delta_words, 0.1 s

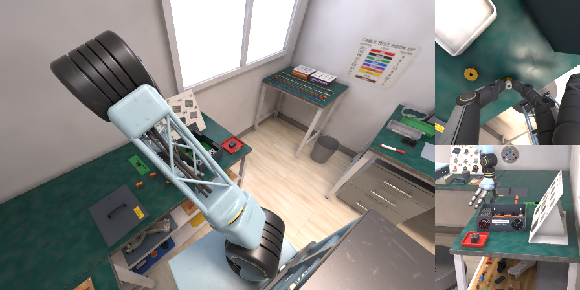R -203 826 500, 5 100 1, 100 -5 2, 11, tips 0 -16 176, 30 122 159, 0 19 179, -30 125 157. Camera 862, 0 73 69, 100 0 0

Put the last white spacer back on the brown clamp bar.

R right 1 up 1 close 11t500504499i500503497m500495499r500499501
